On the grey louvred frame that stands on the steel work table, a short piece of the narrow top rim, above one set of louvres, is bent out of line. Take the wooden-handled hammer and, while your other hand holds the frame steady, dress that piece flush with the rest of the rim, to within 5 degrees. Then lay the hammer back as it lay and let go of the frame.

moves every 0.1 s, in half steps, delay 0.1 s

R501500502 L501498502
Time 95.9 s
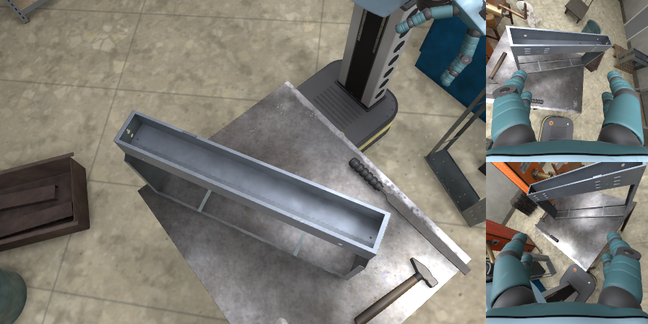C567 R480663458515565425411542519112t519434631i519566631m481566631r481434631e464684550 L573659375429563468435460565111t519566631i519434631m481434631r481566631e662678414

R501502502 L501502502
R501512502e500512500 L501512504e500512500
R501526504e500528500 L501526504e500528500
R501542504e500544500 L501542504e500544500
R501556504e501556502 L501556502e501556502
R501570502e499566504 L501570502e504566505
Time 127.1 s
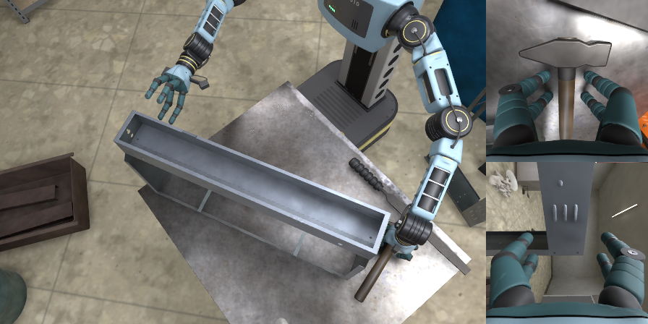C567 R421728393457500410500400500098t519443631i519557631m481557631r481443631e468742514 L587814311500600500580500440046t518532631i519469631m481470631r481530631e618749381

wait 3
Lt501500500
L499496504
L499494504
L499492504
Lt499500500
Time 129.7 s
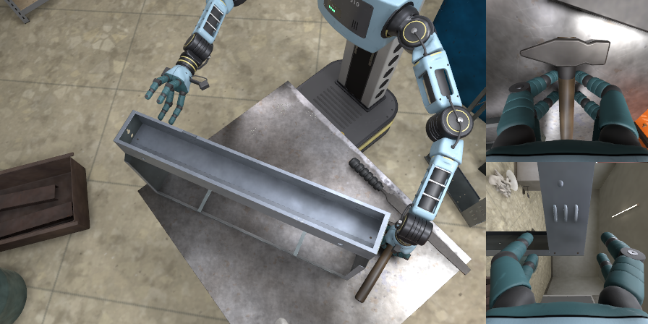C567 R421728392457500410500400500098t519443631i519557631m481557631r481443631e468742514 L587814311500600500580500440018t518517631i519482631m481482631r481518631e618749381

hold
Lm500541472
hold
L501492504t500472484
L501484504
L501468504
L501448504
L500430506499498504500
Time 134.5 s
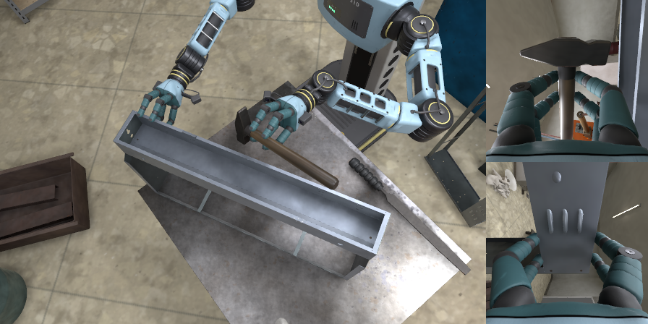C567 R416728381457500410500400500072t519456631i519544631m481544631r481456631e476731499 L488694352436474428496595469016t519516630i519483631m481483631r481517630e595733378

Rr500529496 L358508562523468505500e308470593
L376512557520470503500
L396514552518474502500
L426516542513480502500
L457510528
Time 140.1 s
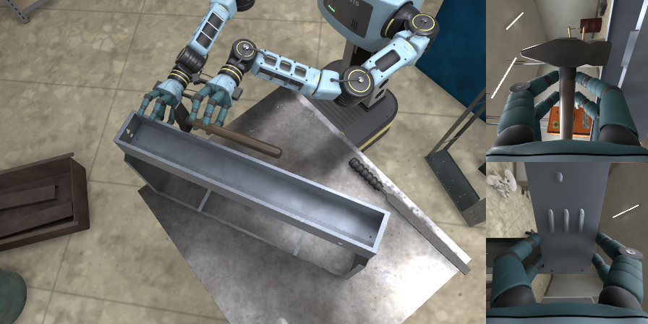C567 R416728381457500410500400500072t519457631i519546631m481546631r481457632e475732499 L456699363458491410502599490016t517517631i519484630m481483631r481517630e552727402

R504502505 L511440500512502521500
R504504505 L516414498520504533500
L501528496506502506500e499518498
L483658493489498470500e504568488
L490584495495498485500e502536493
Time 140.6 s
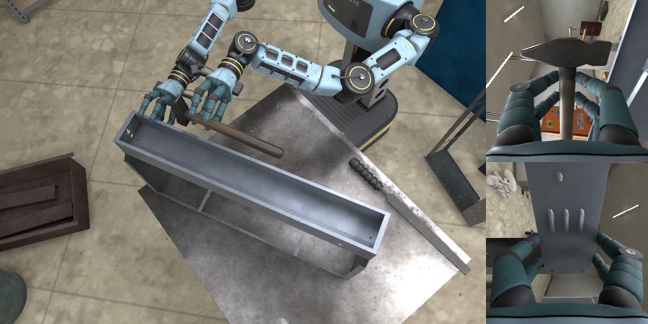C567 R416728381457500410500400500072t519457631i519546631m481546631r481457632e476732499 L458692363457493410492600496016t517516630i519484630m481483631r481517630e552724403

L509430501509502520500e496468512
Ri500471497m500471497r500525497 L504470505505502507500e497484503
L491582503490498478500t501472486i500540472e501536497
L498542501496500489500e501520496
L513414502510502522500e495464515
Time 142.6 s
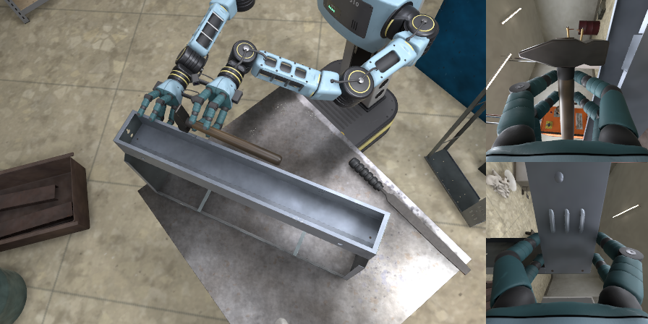C567 R416728381457500410500400500073t519458631i519546631m481546631r481457631e476732499 L457697362457493410494600495016t519515630i519482631m481482631r481517630e552726402

Rt500517499i500467496m500468496r500526497 L513414502510502522500
Rm500467496 L505466502505502509500i500545471e498488505
Ri500469496m500469496 L492582501490498478500i500541473e501536497
Ri500468496m500468496 L498542501496500489500e501518496
L513412502510502522500e496460512
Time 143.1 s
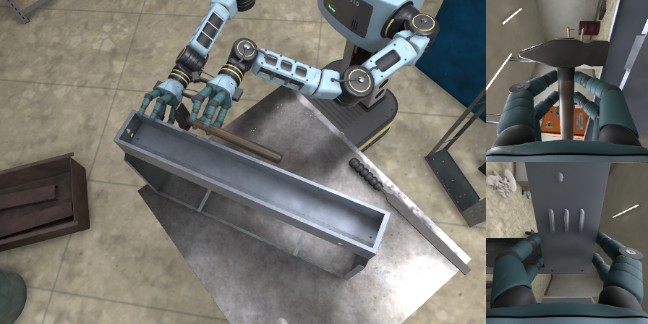C567 R416728382457500410500400500072t519458631i519546631m481546631r481457631e476732499 L456702363457493410498600494016t518515629i519482631m481482631r481516630e552729402

L506466504505502509500t500476487i500545471e497484503
Ri500469496m500469496 L492582503490498478500t500473486i500541473e501536497
L498542501496500489500e501518496
L513414502510502522500e494462513
L505466502505502509500i500545470e497484503
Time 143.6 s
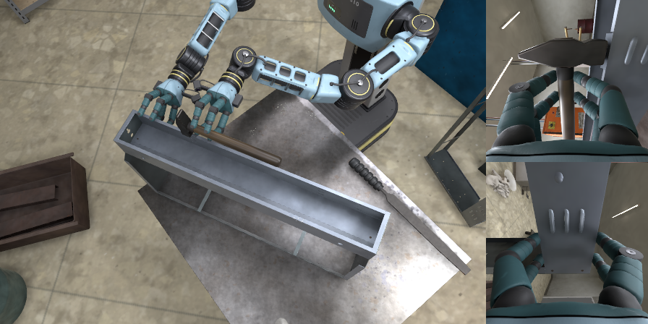C567 R416728381457500410500400500072t519458631i519546631m481546631r481457632e476732499 L456706362458493410502600491016t519512629i519479632m481482631r481516630e552731401

L490582502488498479500t500473485i500541472r500462475e499536498
L496542501494500489500e499522498
L513412502510502522500e495466515
L506466504505502509500t500476487i500545470e497484503
L492580503490498478500t500473485i500542472e501532497
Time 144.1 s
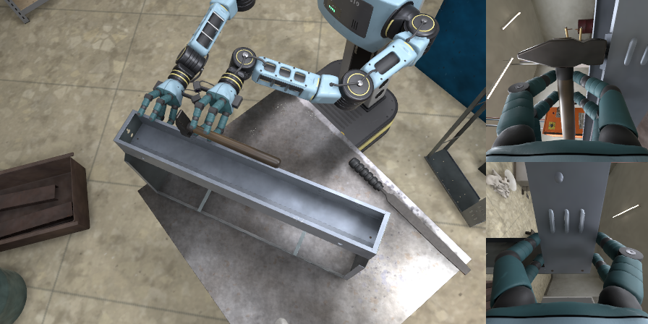C567 R416728381457500410500400500072t519458631i519546631m481546631r481458632e476732499 L456704362457494410500600493016t518515630i519482631m481482631r481516630e552729401

L498542501497500491500e501518496
Ri500468496m500468496 L515400501511502524500e493456517
L515382507513502523500t500477487i500545470
Ri500469496m500469496 L507450508499500498500t500473485i500542472m500542470
Ri500468496m500468496 L498528505491498480500
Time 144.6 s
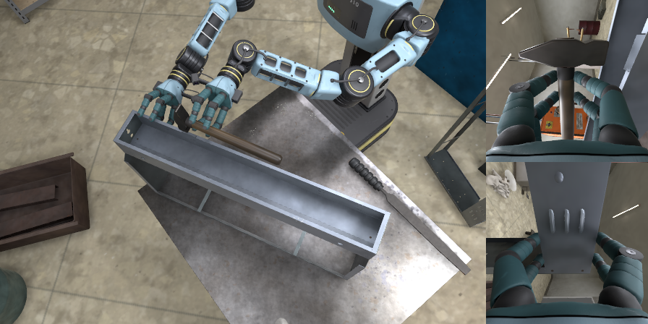C567 R416728381457500410500400500072t519458631i519546631m481546631r481457632e476732499 L457695362457494410493600496016t519514629i519482631m481482631r481516630e552725403

hold
L498520501
hold
hold
hold
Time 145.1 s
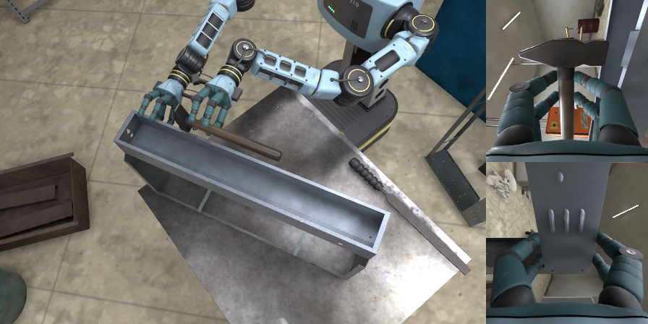C567 R416728381457500410500400500072t519458631i519546631m481546631r481457632e476732499 L456699363458494410502600492016t519515629i519482631m481482631r481516630e552727402

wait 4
L501498502
hold
hold
L503496501501500502500
L503496501
hold
L508468505500502513500
L520416514501504533500
L514468510492502524500e507498491
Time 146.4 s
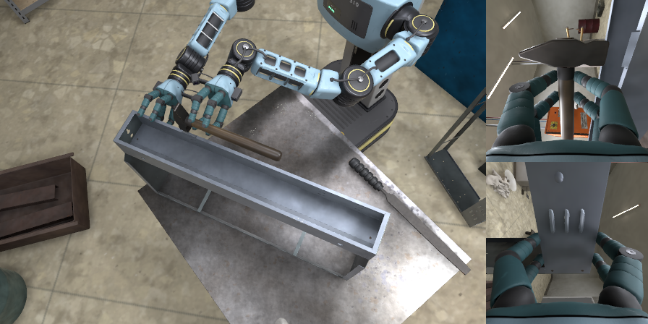C567 R416728381457500410500400500072t519458631i519546631m481546631r481458632e476732499 L456698363457493410500600492016t519515629i519482631m481482631r481516630e552727402

L489622498477498483500e507556485
L483644493477496472500
L503490501499502504500t500474487r500462476
L515420507507504521500
L495542498496498489500i500543470e498518501
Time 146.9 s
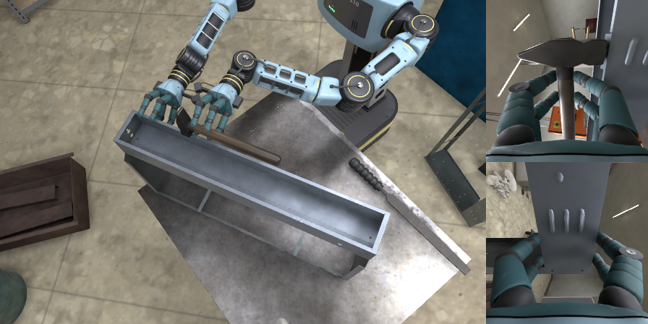C567 R416728381457500410500400500072t519458631i519546631m481546631r481458632e476732499 L456703363457486411498599485016t519515630i519482631m481482631r481517630e553731400

L490586497490496478500t500473485i500541471e499532498
L507464502505500509500e498484507
L515416507509504520500t500474486i499543471r499460475e498464505
L495542498496498489500e500518500
L490582497491498480500i499541473e501534497
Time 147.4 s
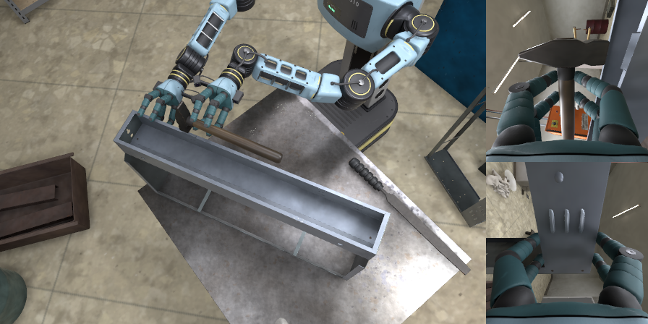C567 R416728381457500410500400500072t519458631i519546631m481546631r481457632e476732499 L457698364458486411494599487016t519515630i519482631m481483631r481517630e553729401

L507462502505502509500e498486505
L513416508509504520500i499543471r499460474e496468508
L493542498496498489500e498516501
L491582499491496480500i499541473e502534499
L508462504503502509500e498486505
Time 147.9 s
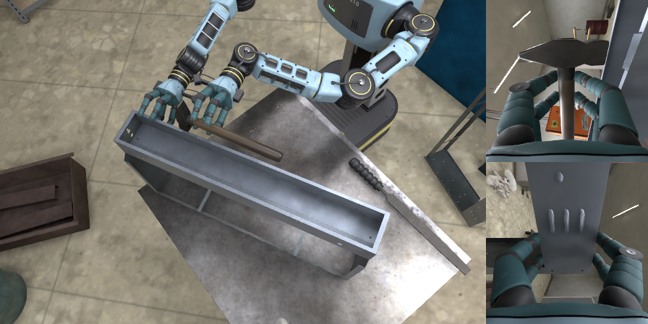C567 R416728382457500410500400500072t519458631i519546631m481546631r481457632e476732499 L456703364457486411498599485016t519515630i519482631m481483631r481517630e553729401

L515416507509504520500i499543471e499464504
L494542496496498489500e500514500
L490582497491498480500i499541472
L508462504503500509500
L515416507509504520500i499543471
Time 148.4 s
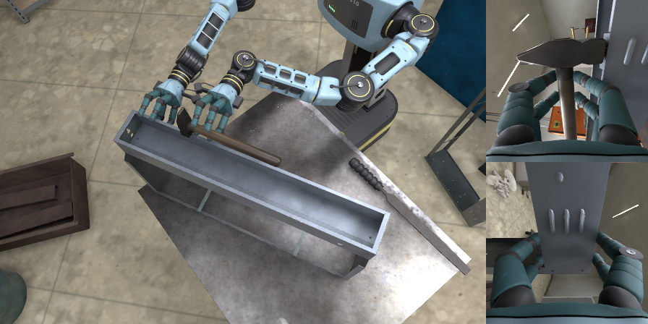C567 R416728382457500410500400500072t519458631i519546631m481546631r481457632e476732499 L456706363458485411501599483016t519513629i519480631m481482631r481517630e553731400

Ri500467495r500526496 L495542498496498489500t499474485i500543472m500541472r500460473e498516501
L490582497491498480500i500540474m500540473
L507462502503502509500
Ri500469496 L515416507509504520500i500543472m500541473
L495542498496498489500e498516501
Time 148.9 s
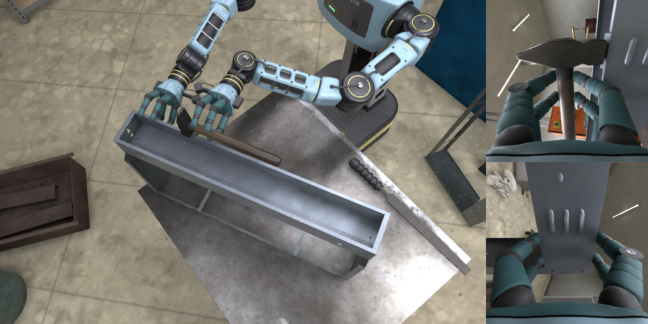C567 R416728381457500410500400500072t519458631i519546631m481546631r481458631e476732499 L456703363457486411498599485016t518515630i519482631m481482631r481517630e553732400

Rm500469496 L491582499491496480500t500473485i500541473m500541472r500461474e501530497
Ri500468496m500468496 L507462502505500509500e498480507
Ri500469497m500470497r500525497 L515414507509504520500
Ri500468496m500468496 L495540498496498489500i500544472m500542472
Rt500516499i500469497m500470497 L491582499491498480500i500541473
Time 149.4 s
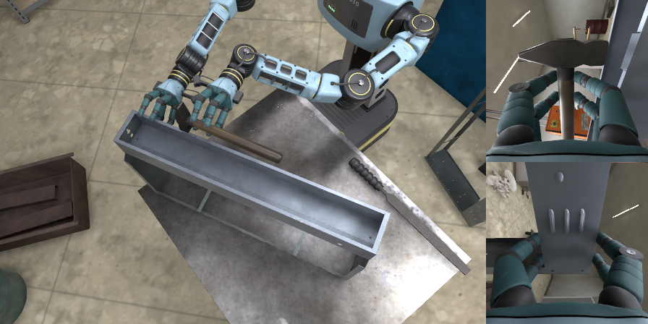C567 R416728381457500410500400500072t519458631i519546631m481546631r481458631e476732499 L457698363458486411494599487016t518514629i519482631m481482631r481516630e553729401

Ri500468496m500468496 L507464502503502509500e497482503
L513416508509504520500i500543472e498462505
L493540498496498489500e499512503
L491582499491498480500e499534498
L507462502503502509500e496486506
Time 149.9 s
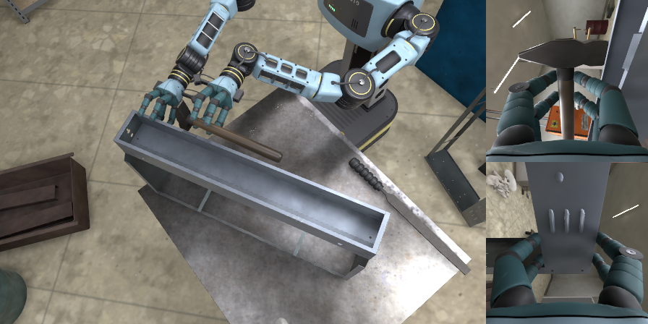C567 R416728382457500410500400500072t519458631i519546631m481546631r481457632e476732499 L456703364457486411498599486016t518514629i519482631m481482631r481516630e553729401

L515414507509504520500
L495540498496498489500
L491582499491496480500
L507464502503500509500e498486507
Ri501467496 L515416507509504520500e498462505
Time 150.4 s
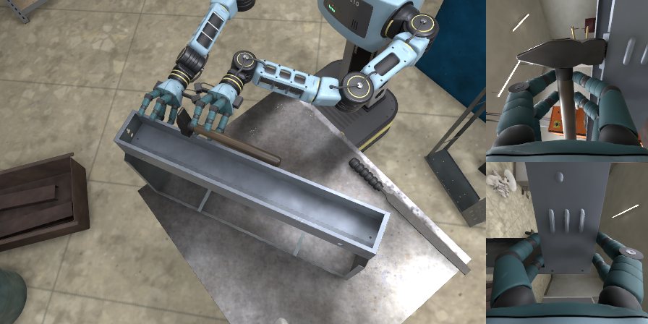C567 R416728381457500410500400500072t519458631i519546631m481546631r481457632e476732499 L456706363458485411501599483016t519512629i519479632m481482631r481516630e553732400

L495540498496498489500e500512500
L491582499491498480500e501532496
L507462502505502509500e498484505
Rt500517498m501467495r501526496 L513414508509504520500
L495542498496498489500
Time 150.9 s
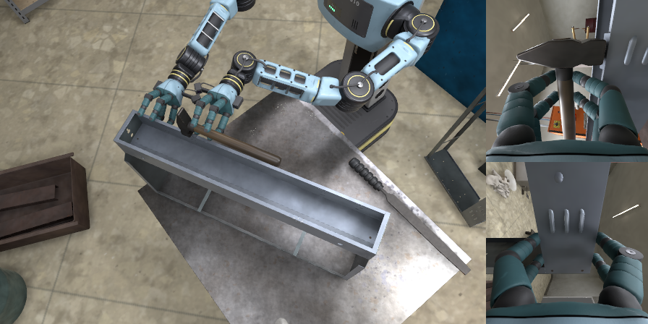C567 R416728381457500410500400500072t519458631i519546631m481546631r481458632e476732499 L456703363458486410498599485016t519514629i519482631m481482631r481516630e553732400

L491582499491498480500
Ri501468496m501469496 L508462504503502509500e498488505
Rt500516499i501469497m501470497r501525497 L519370512515506529500i499544471m499542471e496442512
Ri501470497m501471497r501524497 L512414510506502511500
Rt500514499i501471497m501472497r501523497 L501496508493498488500i500541473m500542472
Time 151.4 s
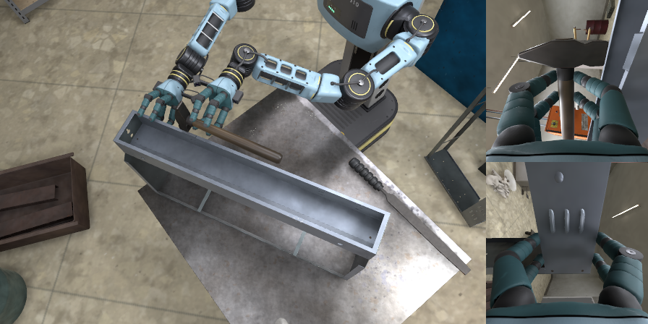C567 R416728381457500410500400500072t519458631i519546631m481546631r481458631e476732499 L457696363458486411493599488016t518514629i519481631m481482631r481516630e553729401

Ri501472497r501522497 L494542500
L495532498493498486500
hold
Rm501473497
hold
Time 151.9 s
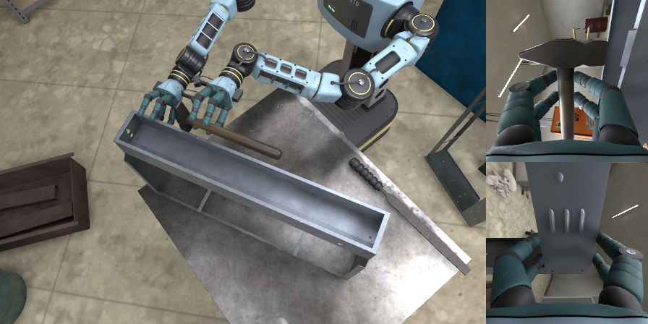C567 R416728381457500410500400500073t519458631i519546631m481546631r481458631e476732499 L456699364457486411501599484016t518514629i519481631m481482631r481516630e553729401

hold
L512442504512504521500
R504504505 L517416505518506532500
L499530496503502503500e501516497
Rt500513500i501473498m501473498r501521498 L480660490487498469500e504562492
L487582494492498484500e504534494
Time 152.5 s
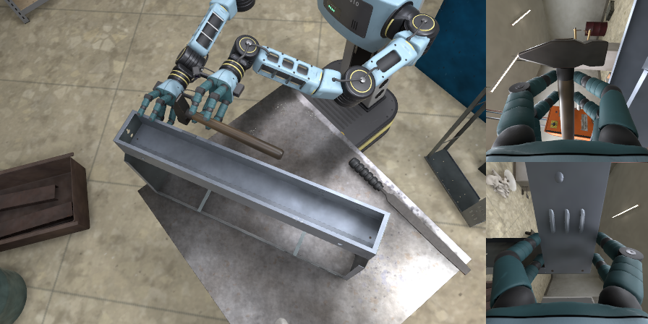C567 R416728381457500410500400500073t519458631i519547631m481546631r481458631e476732499 L458693364457487411492599489016t518514629i519481631m481482631r481516630e552726401

L512430504509504520500e498470507
Rt500514499i501470497m501470497r501522498 L506472504506502506500i500545471m500542471r500461474e499490503
Rt500515499i501467496m501468496r501524497 L490584497490498478500i500542473m500542472e499530496
L496542499496498489500e500520500
L514414503510502522500e495462510
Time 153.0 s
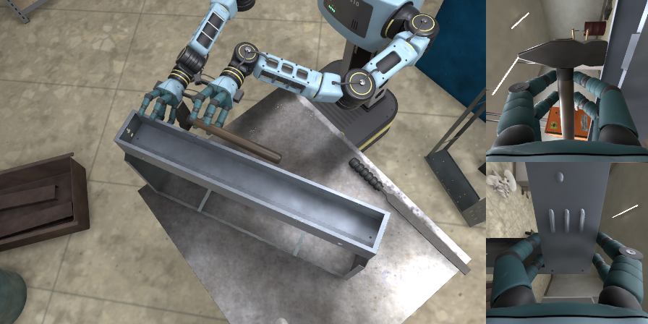C567 R416728382457500410500400500073t519458631i519547631m481546631r481458631e476732499 L456702364456488411499599487016t518514629i519481631m481482631r481516630e553730400

L504470505506502506500t500477487i500546470m500543471
Rt500516498i501469496r501525496 L490582497490498478500t500474486i500542473m500542472
Ri501468496r501525497 L498542501496500489500e501518496
L514414503510502522500e498468511
Rt500515499i501470497m501470497r501524497 L504470505505502507500t500478487i500547469m500543470e499486503
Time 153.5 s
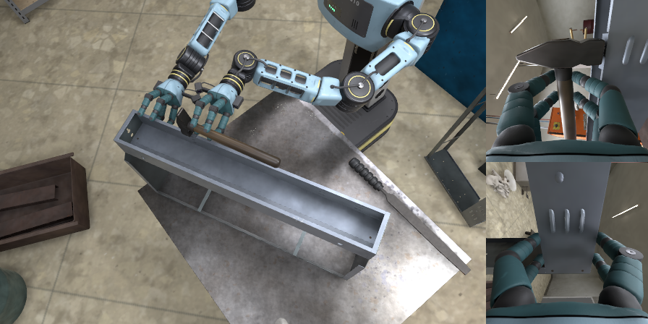C567 R416728382457500410500400500072t519458631i519547631m481546631r481458631e476732499 L456707363457487411503599484016t519510628i519478632m481481632r481515630e553732400

Rt500514499i501471497m501472497r501522497 L489582500488498479500i500542472m500542471e499530498
Rt500513500i501472498m501473498r501521498 L496540501497500491500e501516497
L514412503510502522500e496466512
Ri501473498m501474498r501520498 L503470503506502506500t499478487i500547470m500543471e497486503
Rt500514499i501469497m501470497r501522498 L490582497490498478500t499475486i500542474m500542472e499532498
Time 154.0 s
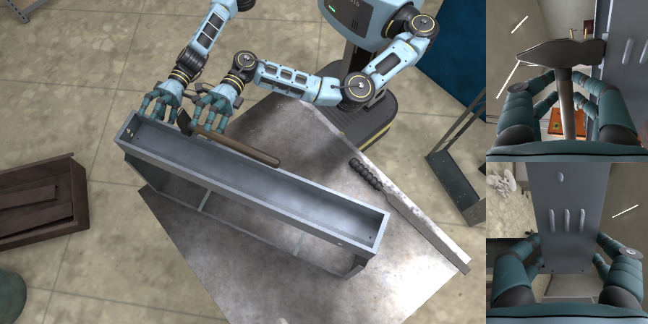C567 R416728381457500410500400500073t519458631i519547631m481547631r481458631e476732499 L456704363456488411500599486016t519513629i519481631m481481631r481516630e553731400

Rt500515499i501468496m501468496r501524497 L498540501496500489500e501516496
Rt500516498i501466495m501467495r501525496 L515414505510502522500e496468512
L506470504505502507500i500547470m500543471e497490503
Ri501468496m501469496 L490584497488498479500i500542473
Rt500515499i501470497m501470497r501523497 L497540499495498491500e501516497
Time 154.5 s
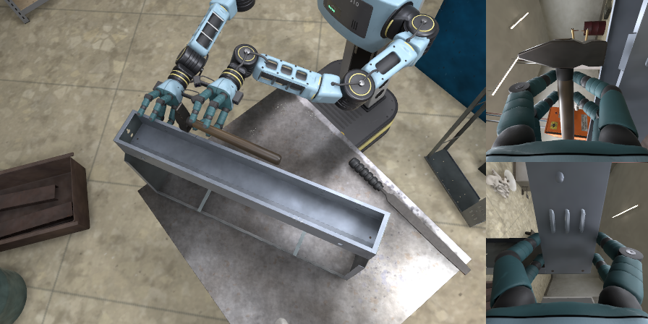C567 R416728381457500410500400500072t519458631i519547631m481547631r481458631e476732499 L457698363456487411495599488016t518513629i519481632m481481631r481516630e553728401

Rt500514499i501472497m501472497r501522497 L514414503510502522500e495464510
Rm501473498r501521498 L504470505506502506500i500547469e497484503
Rt500513500i501473498 L489582500490498478500i500542473m500542472e499530498
Ri501474498m501474498r501520498 L496542501496500489500e501520497
Rt500512499i501474498m501474498 L514414503510502522500e495464510
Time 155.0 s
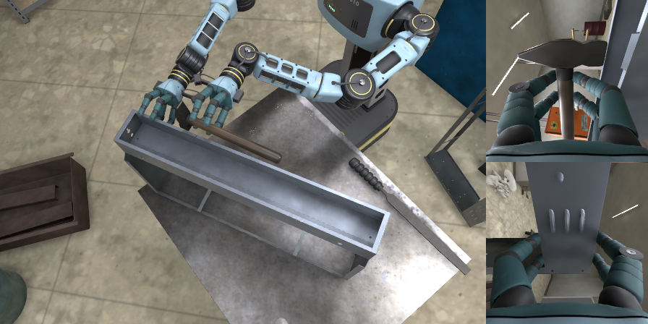C567 R416728382457500410500400500073t519458631i519547631m481547631r481458631e476732499 L456702364456488411499599487016t518513629i519481632m481481631r481516630e553730400

Rt500513499i501470497m501471497r501521498 L503470503505502507500i500547469m500543470e497486503
Rt500515499i501468497m501469497r501523498 L490582497490498478500i500542473m500542472e501534502
Rt500514499i501470497m501470497r501522497 L497542499497498491500e502522499
L515414505510502522500e496468512
L506470504505502507500i500547469m500543470e497490503
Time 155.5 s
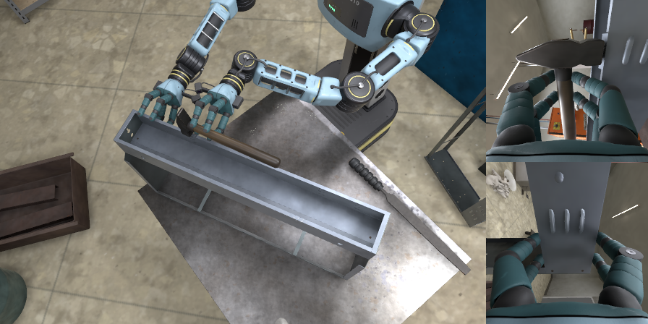C567 R416728382457500410500400500073t519458631i519547631m481546631r481458631e476732499 L456707363456487411503599484016t518510628i519478632m481481632r481515630e553732400

Ri501472498m501472498r501521498 L491582499490498478500i500542473m500543472e501530497
Rt500513500i501473498m501473498r501521498 L496540499496500489500e501518497
L514412503510502522500e495460510
Rt500513499i501472497m501472497r501520498 L503470503506502506500i500547469m500543470e497484503
Rt500514499i501469497m501469497r501523498 L491582499490498478500i500542472m500543471e500534500
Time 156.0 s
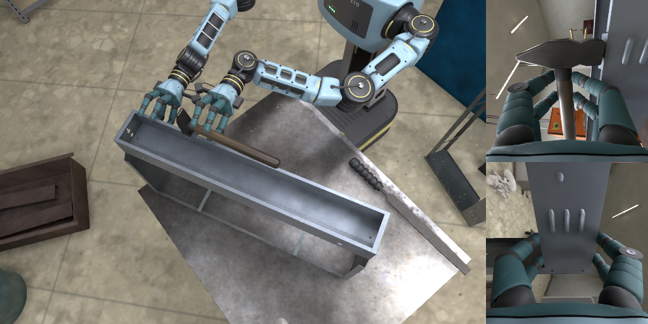C567 R416728381457500410500400500073t519458631i519547631m481547631r481458631e476732499 L456704363456488411500599486016t518513629i519480632m481481632r481515630e553731400

Rt500515499i501468496m501468496r501524497 L498542501497500491500e501522497
L515414505510502522500e495464510
L504470505505502507500i500547470e497486503
Ri501470497m501470497r501524497 L489582498490498478500i500542473e499530503
L497542499496498489500e502520499
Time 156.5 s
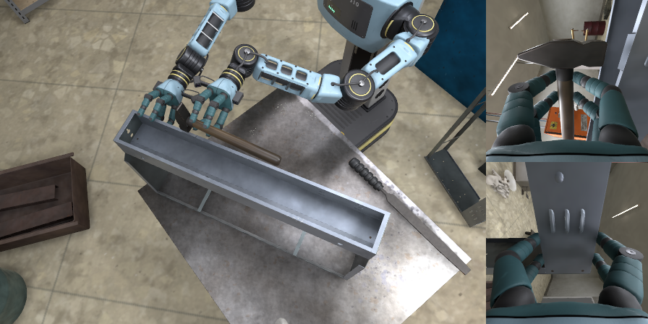C567 R416728381457500410500400500072t519458631i519547631m481546631r481458631e475732499 L457698363456488411495599489016t518513629i519480631m481481631r481515630e553728401

L514414503510502522500e496468512
Ri501469497m501469497r501523498 L506470504505502507500i500547470e497490503
Ri501471497m501471497r501523497e500502500 L491582499490498478500i500542473e501532497
L497540499497500491500e501514496
Ri501469496m501469496r501523497 L517398505511504524500e493454511
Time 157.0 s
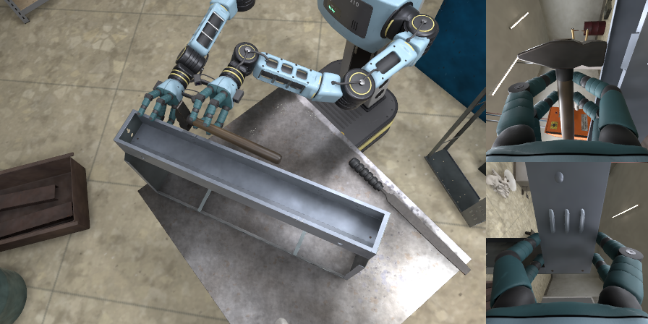C567 R416728382457500410500400500072t519458631i519547631m481546631r481458631e476732499 L456703364456488411499599487016t518513629i519480631m481481631r481515630e553730400

L517386511512504521500i500547470
Ri501471497m501471497r501523497 L505452509499500498500i500542473
L495528504491498480500
L491542499
hold
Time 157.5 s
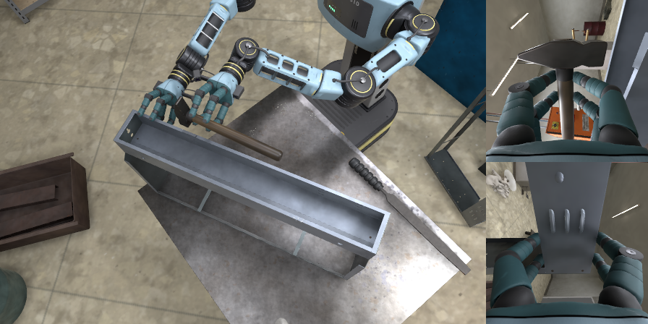C567 R416728381457500410500400500073t519458631i519547631m481547631r481458631e476732499 L457697364456488411499599488016t518513629i519481631m481481631r481515630e553727401

hold
Rt500514499i501471497m501472497r501522497 L503500501
hold
hold
hold
L510440503508502523500
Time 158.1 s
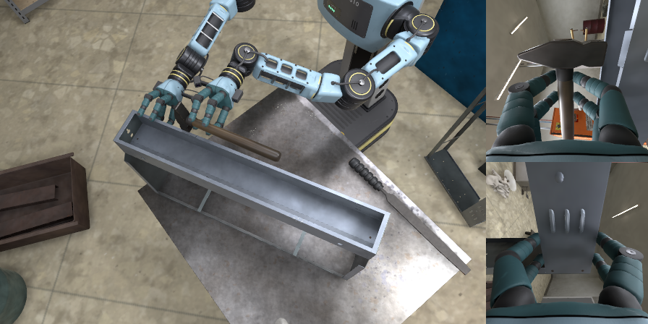C567 R416728381457500410500400500073t519458631i519547631m481547631r481458631e476732499 L456700364456488411503599485016t518513629i519480631m481481631r481516630e553729401

L514416503512502534500
L497530497498500505500e498518501
L478662493482496468500e503564490
Ri501471497m501470497r501522498 L490584495490498484500e504536492
L511428502509502520500e495468510
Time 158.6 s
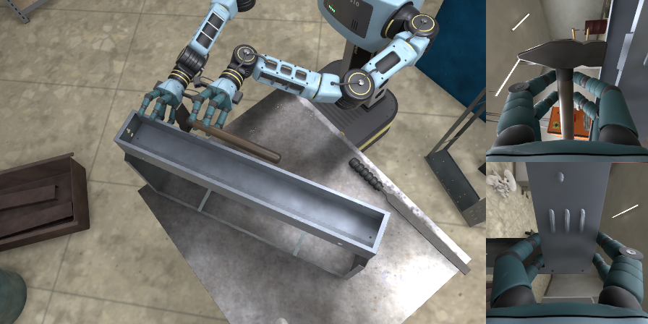C567 R416728382457500410500400500073t519458631i519547631m481547631r481458631e476732499 L455706363457486411502599484016t518512629i519480632m481481631r481516630e553730401

Ri501472497m501471497 L506472504505502507500i500546470e498486501
Ri501472497m501472497 L491584499490498478500i500542474m500542472
Ri501470497m501470497r501522498 L496544499496500489500t501474486
L514414503510502522500e494466513
L503470503506500506500t500478487i500547469m500544470e498490507
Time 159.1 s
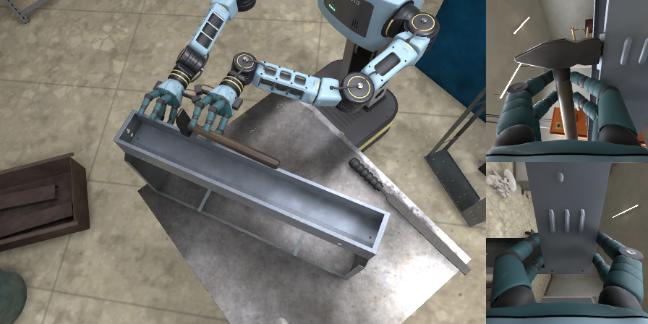C567 R416728382457500410500400500073t519458631i519547631m481546631r481458631e476732499 L455706363456486411502599483016t519511628i519478632m481481632r481515630e553732400

Re500502500 L491582499490498478500i500543472m500543471e501530497
L496540501496500489500e501516497
L512412504510504522500e495462510
L505470502505502507500i500547469e497490503
Ri501471497m501471497r501523497 L491582499490498478500i500543472e501532497
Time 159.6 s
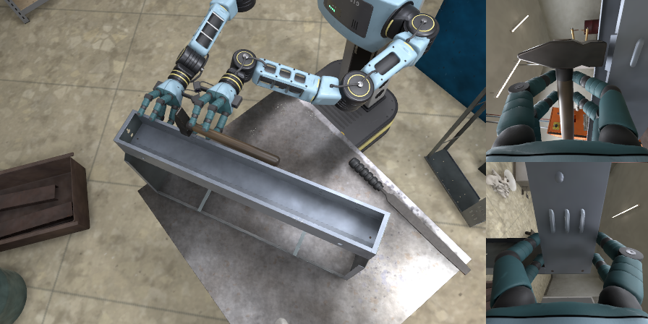C567 R416728381457500410500400500073t519458631i519547631m481547631r481458631e476732499 L456701363457487411497599486016t519513629i519480632m481481631r481515630e553731401

Ri501470497m501470497r501523497 L497542499497498491500e501516497
L514414503510502522500e493460511
L505470502505500507500i500547470
Ri501471497m501471497r501523497 L491582499490498478500i500543473
L496540501496500489500e499518498
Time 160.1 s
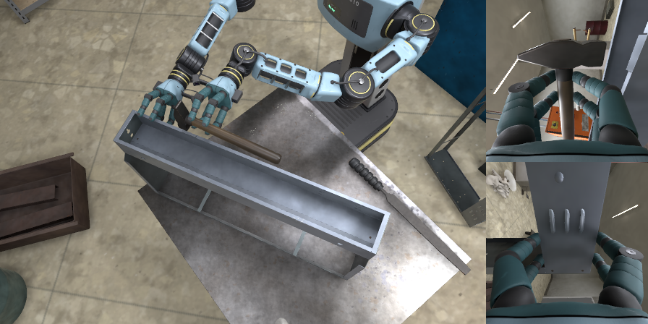C567 R416728382457500410500400500073t519458631i519547631m481546631r481458631e476732499 L456699363457486411497599486016t519513629i519480632m481481631r481515630e552728401

L512412504510504522500e493462511
L503470503505502507500i500547469e497484503
L491584499490498478500i500543472e502532499
Ri501472497m501472497r501522497 L498542501497498491500e502520499
L514412503510502522500e494466513
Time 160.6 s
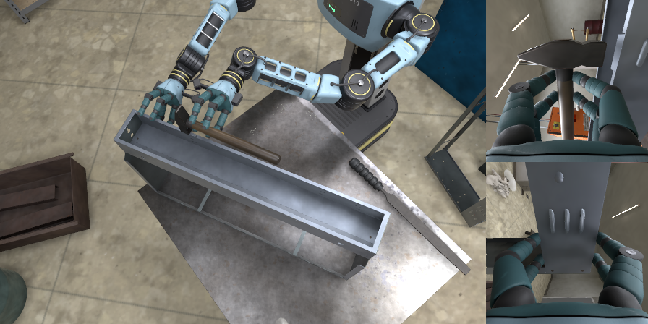C567 R416728382457500410500400500073t519458631i519547631m481547631r481458631e476733499 L455706363457487411503599484016t519511628i519479632m481481631r481515630e553730401

Ri501471497m501471497 L505470502506502506500i500547469e497490503
Ri501472498m501472498r501521498 L491582499490498478500i500543472e501530497
Rt500512499i501473498m501473498r501520498 L496542501496500489500e501520497
L512414504510502522500e492464513
Ri501474498m501474498r501519498 L503470503505502507500i500547470e497486503
